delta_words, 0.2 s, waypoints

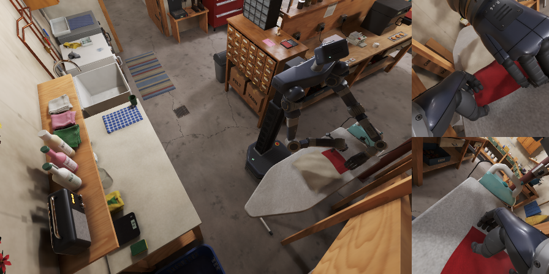R 956 1414 809, 1 100 1, 86 -2 51, 40, tips 15 19 124, 21 74 125, 4 75 125, -12 75 122, -28 77 110. L 1016 1413 684, -2 100 -1, 92 2 40, 39, tips 15 -20 124, 21 -74 125, 4 -74 125, -13 -75 121, -28 -77 109. Base. Camera 1467, -3 83 56, 100 4 0

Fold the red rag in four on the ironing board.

R left 1 near 1 close 1t500500500i499500500m500500500r500500500l500500500 L right 0 close 1t500500500i500500500m500500500r500500500l500500500 B500500500
